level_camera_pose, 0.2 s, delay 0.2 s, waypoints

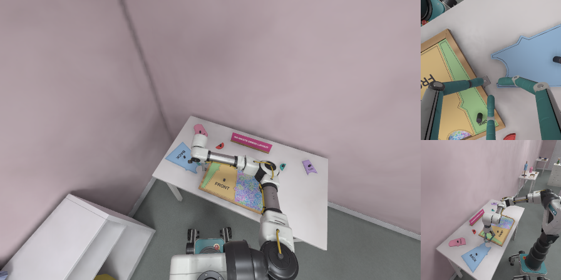R -54 1004 469, 2 100 2, -18 -2 98, 33, tips 0 -23 199, 20 12 200, -20 12 199. Base. Camera 1062, 0 83 56, 100 0 0
R487751367502600502482498598033t500500500i500500500m500500500 B500500500

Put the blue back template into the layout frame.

R458752386501600501442500582033t500501500m500501500
